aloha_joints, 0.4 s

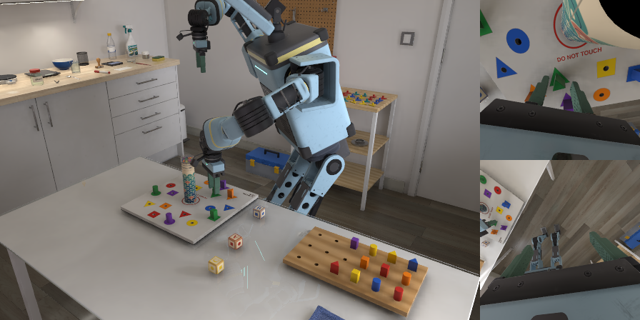R joints 1 136 43 122 -47 79 -127, 361 -237 425, 0 0 -100, 0 -100 0, 110. L joints 107 42 -119 114 72 -62 90, 400 202 48, 0 0 -100, 22 -98 0, 42. Torso joints 447. Base. Camera 615 1527 778, -21 -88 -42, -97 24 -1
[1.869, 0.738, -2.081, 1.991, 1.256, -1.088, 1.565, 0.39, 0.020, 2.370, 0.758, 2.128, -0.819, 1.375, -2.212, 1.00, 0.447, 0.000, 0.000, 0.000]

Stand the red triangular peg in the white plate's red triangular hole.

[2.009, 0.906, -2.082, 2.153, 1.334, -1.165, 1.504, 0.39, 0.019, 2.371, 0.758, 2.128, -0.819, 1.374, -2.211, 1.00, 0.447, 0.000, 0.000, 0.000]
